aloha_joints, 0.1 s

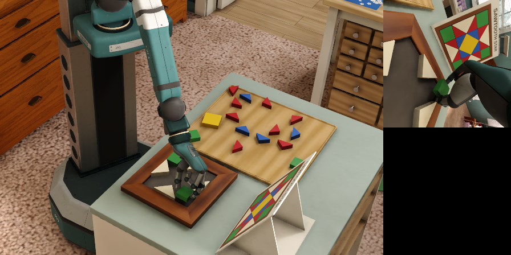R joints 7 52 90 -10 -41, 735 -97 58, 22 -43 -88, 91 42 3, 22, tips 15 21 124, 15 71 125, 7 44 65. Torso joints 644. Base. Camera 1789 -756 1352, -64 41 -65, 51 86 4
[0.126, 0.915, 1.577, -0.167, -0.720, 0.23, 0.015, 0.021, 0.124, 0.015, 0.071, 0.125, 0.007, 0.044, 0.065, 0.644, 0.000, 0.000, 0.000]

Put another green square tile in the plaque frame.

[0.124, 0.921, 1.582, -0.183, -0.737, 0.07, 0.016, 0.028, 0.123, 0.016, 0.065, 0.124, 0.007, 0.044, 0.065, 0.644, 0.000, 0.000, 0.000]
